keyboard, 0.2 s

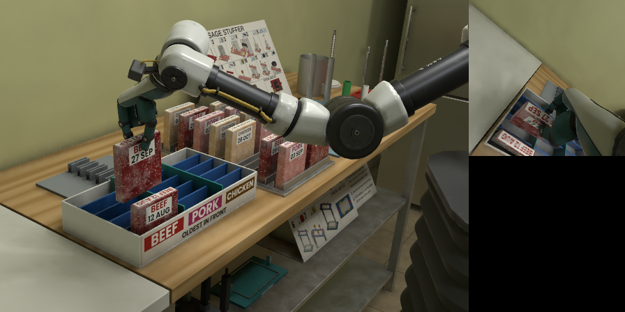R -157 419 1040, 2 100 -1, -82 2 58, 8, tips 15 31 124, 15 62 125, 6 45 63, -10 43 56, -22 42 51. Base. Camera 638, 2 39 92, 100 -6 0

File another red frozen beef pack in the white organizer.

> f46 w1 x8
